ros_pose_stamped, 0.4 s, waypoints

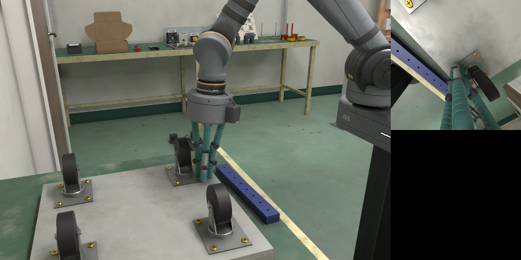R 533 -41 826, 10 2 -100, 98 17 10, 15. Base. Camera 754 651 1215, -26 -90 -36, -96 29 -2
pose: {position: {x: 0.5334, y: -0.0415, z: 0.8256}, orientation: {x: 0.645, y: 0.763, z: 0.037, w: 0.031}}
gripper: {position: 0.0149}
base: {forward: 0.0000, left: 0.0000, turn_left: 0.000}

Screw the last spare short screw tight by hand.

pose: {position: {x: 0.5335, y: -0.0361, z: 0.8256}, orientation: {x: 0.853, y: 0.520, z: 0.024, w: 0.039}}
gripper: {position: 0.0000}
base: {forward: 0.0000, left: -0.0001, turn_left: 0.000}
